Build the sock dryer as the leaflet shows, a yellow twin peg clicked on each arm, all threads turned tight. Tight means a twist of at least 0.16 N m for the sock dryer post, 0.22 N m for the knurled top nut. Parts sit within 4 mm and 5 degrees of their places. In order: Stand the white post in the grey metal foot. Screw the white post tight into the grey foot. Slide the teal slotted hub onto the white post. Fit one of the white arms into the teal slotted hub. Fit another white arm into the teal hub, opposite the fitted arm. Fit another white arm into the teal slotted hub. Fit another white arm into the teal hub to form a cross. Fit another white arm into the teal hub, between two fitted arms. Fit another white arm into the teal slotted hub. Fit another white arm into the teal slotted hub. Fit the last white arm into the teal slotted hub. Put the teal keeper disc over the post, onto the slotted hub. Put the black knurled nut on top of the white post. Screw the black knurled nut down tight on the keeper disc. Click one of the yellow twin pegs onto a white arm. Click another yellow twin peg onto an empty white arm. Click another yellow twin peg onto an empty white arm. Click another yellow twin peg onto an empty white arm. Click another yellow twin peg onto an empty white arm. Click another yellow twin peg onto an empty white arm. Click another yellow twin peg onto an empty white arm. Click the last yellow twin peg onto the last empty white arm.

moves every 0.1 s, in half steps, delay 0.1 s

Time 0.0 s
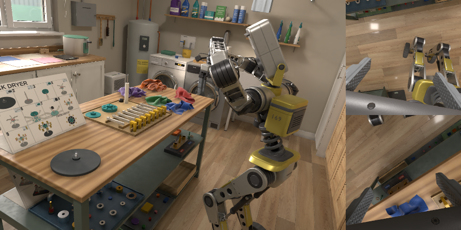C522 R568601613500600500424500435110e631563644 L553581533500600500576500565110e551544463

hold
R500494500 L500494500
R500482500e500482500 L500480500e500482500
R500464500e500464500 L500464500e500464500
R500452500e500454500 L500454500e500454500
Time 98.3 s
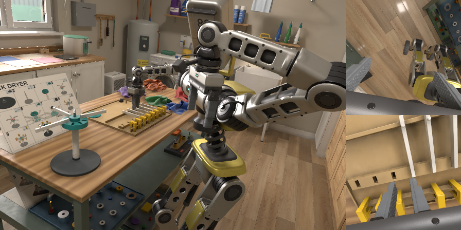C522 R461638600500600500547500588024e530572611 L526565407500600500471500596110e590527377

R508518517
R503506505
hold
hold
R498524500
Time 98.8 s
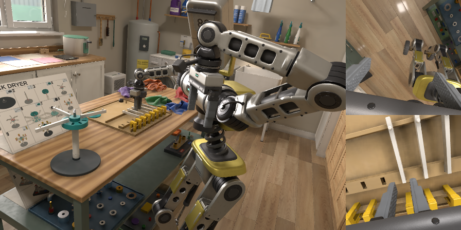C522 R463641603500600500547499588024e533572611 L526565407500600500471500596110e590527377

R498548500
R500554500e490506501
R500544500
R500526500500500502500
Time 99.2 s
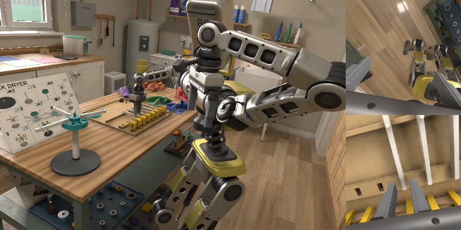C522 R463650603501600500547499588024e530572611 L526565407500600500471500596110e590527377

hold
hold
hold
R500500500500500500476
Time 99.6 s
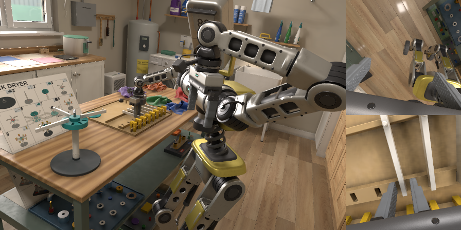C522 R463652603500600500547500588024e530572611 L526565407500600500471500596110e590527377

hold
hold
hold
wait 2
R500476500
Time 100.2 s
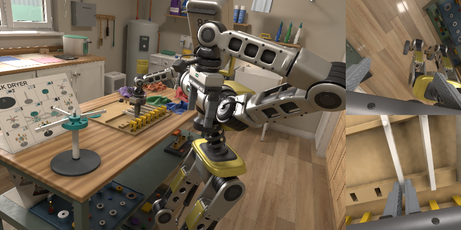C522 R463652603500600500547500588007e530572611 L526565407500600500471500596110e590527377

R498450498500498500500
R497438490500486500500
R495438479500472500500
R491444466500466498500e494500501
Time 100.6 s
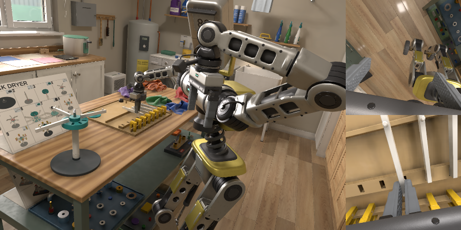C522 R462644602499600500543500590007e532571611 L526565407500600500471500596110e590527377

R486452456500462498500e484502502
R483458447498460500500e474504500
R484460443498462500500
R484464443500462500500
